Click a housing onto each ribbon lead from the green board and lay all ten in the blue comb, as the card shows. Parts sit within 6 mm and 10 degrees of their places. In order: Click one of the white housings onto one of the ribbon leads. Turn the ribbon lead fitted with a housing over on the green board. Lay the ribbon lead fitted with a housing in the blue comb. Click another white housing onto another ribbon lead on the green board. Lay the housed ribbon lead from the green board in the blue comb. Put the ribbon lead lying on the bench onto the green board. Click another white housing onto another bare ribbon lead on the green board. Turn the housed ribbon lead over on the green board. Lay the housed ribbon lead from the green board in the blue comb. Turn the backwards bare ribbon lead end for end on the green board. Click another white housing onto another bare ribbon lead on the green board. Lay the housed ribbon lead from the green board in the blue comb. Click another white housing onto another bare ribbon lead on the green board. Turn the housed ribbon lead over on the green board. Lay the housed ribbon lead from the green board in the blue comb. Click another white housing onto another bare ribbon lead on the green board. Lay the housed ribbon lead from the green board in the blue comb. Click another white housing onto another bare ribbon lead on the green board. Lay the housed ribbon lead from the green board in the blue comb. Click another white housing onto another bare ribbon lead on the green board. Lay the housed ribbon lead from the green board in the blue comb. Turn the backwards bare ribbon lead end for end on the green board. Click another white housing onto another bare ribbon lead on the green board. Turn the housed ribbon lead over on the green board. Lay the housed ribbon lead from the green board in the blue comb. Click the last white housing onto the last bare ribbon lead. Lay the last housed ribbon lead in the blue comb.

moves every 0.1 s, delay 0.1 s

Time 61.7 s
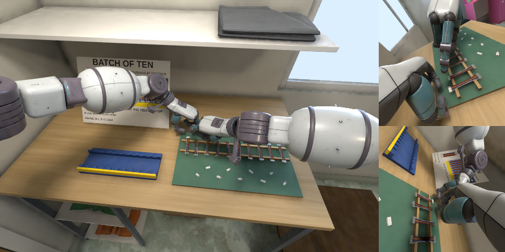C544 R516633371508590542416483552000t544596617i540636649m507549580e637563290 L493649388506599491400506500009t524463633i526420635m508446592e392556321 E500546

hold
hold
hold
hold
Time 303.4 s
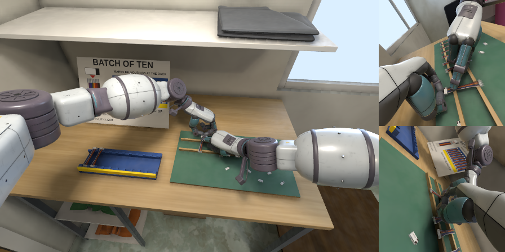C544 R528648368507588546425474560000t544596617i540637649m507550580e642562286 L511653387507599486400506495000t524452633i528434636m509446593e404567325 E500546

Lt501499499i501503499m500500499
Ri506485504 Lt501499499m500500497
Lt501497498i501504498m500500496
Lt500498499i500502499m500500496
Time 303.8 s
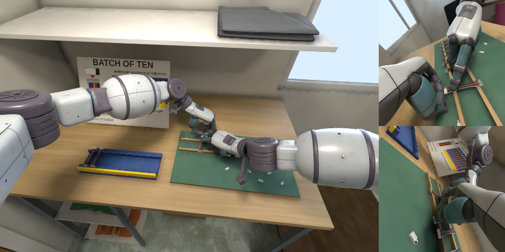C544 R528648368507588546425474560000t544596617i540637649m507550580e642562286 L511653387507599486400506495000t524452633i528436636m509446590e404567325 E500546

Lm500500496
Ri506484504
L500503500
R501517502i505484505 L500503498e498496500
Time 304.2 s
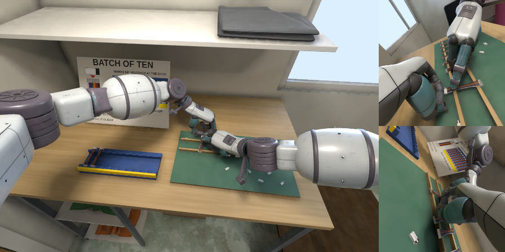C544 R528648369507588546425474561000t544596617i540637649m507550580e642562286 L511653387507599486400506495000t524452633i528436636m509446586e404567325 E500546

R501517503i505483505 L499504496i500501499
R501517504i505482505 L499503496t501497498i501503498
R501518504i505483505 L499505496t502494497i501506496m500499498
R502518504 L500504496m500500496
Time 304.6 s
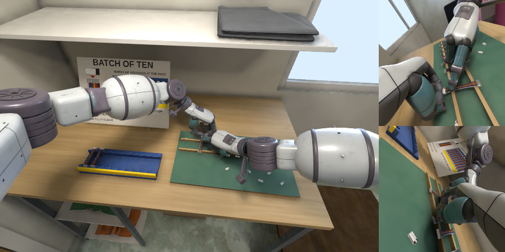C544 R528648369506588546424474560000t544596617i541635649m507550580e642562286 L511653386507599486400506495000t522451632i528435635m509446586e403566325 E500546

Ri504483505 L500504496
Ri504484505 Lm500500496
Ri503484505
Lm500499497
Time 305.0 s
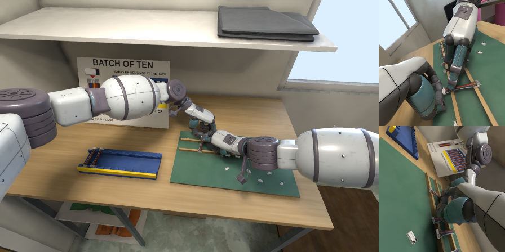C544 R528648369506588547424474560000t544596617i541636649m507550580e642562286 L511653385507599486400507495000t523450632i528435635m509445581e402566325 E500546

Lt502495498m500499498
Ri503484505
R501518501 L499506500t502499499i501503498m500500502
R501518499i502484505 L500505504t501506501i499494500m500500507
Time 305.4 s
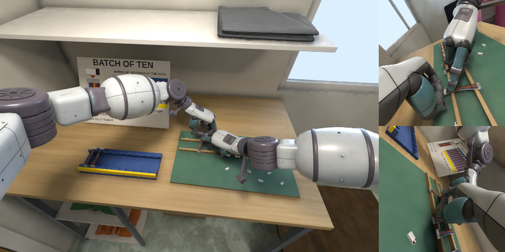C544 R528648369506588546424474560000t544596617i541636649m507550580e642562286 L511652386507599486400506495000t523450631i528435634m509444579e402566325 E500546

R501518498 L501503506t501512503i498487501m500503510
L502500507500501500500t501513503i498487501m500501510
Ri504482506 L502499506494510501500t501509501m500500507e525498509
R501517501i505482506 L502502502486522503500e554503514
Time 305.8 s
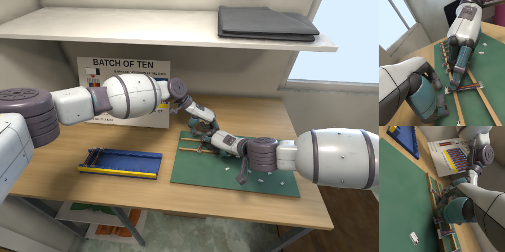C544 R528649369508588546424475560000t544596617i539637649m507550580e642562286 L511652387506598483400506500008t524463634i526422635m509446591e407566326 E500546

L504503498485524503500t500500499i500499500
Ri506484505 L503503495490514502500
Ri505482505 L499502493
Ri505482505 L496501494
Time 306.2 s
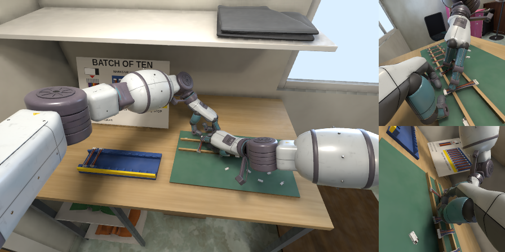C544 R528648368507588546424474560000t544596617i540638650m507550580e641562286 L511652384498595469402505521009t524463633i526421635m509446592e420568329 E500546

L497501496500500500500
hold
Ri506484504
hold
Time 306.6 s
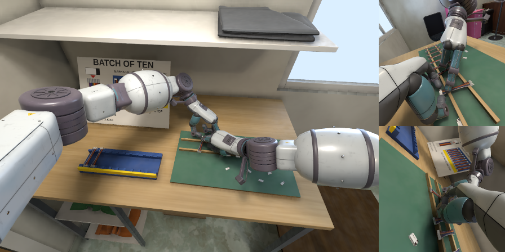C544 R528648369507588546425474560000t544596617i540637650m507550580e641562286 L511652382498595469402505521009t524463633i526421635m509446592e419568329 E500546

hold
L499503503500501500500t500499500i500501500
Lt500495500i501505500
Ri506482504
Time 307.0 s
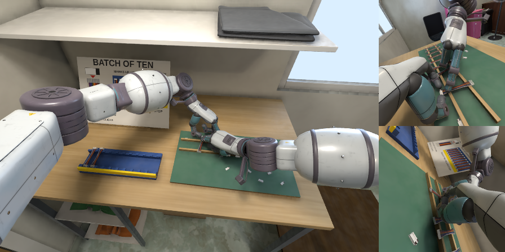C544 R528648369507588546425475561000t544596617i540637649m507550580e642562286 L511652383498595470402505522007t524461633i526422635m509446592e420568329 E500546

Li501505500
Lt500502500i499500500
Lt500500499i500502499
Ri505481505 Lt500497498i500503498m500500496
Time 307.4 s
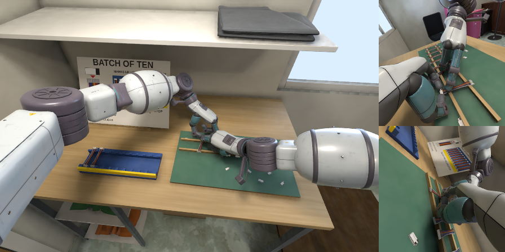C544 R528649369507588546425475561000t544596617i540637649m507550580e642562286 L511652383498595470402505522005t524461633i527425635m509446592e420568329 E500546

Lt501495498i501505498
Ri505480506 L500502503m500500496
L501502504t501495499i501505499m500500496
Lm500500496
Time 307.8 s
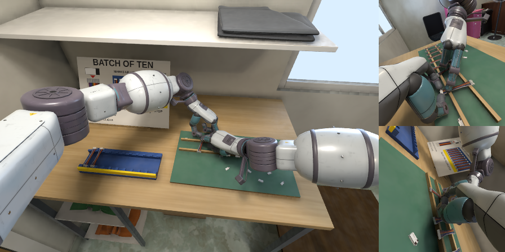C544 R528648369507588546425475561000t544596617i540637649m507550580e642562286 L511652383498595470402505522003t525459632i527427635m509445587e420568329 E500546

Lt500496499m500500496
L500504502t500495498m500500496
Lm500500496
Lt500496499i500503499m500500498
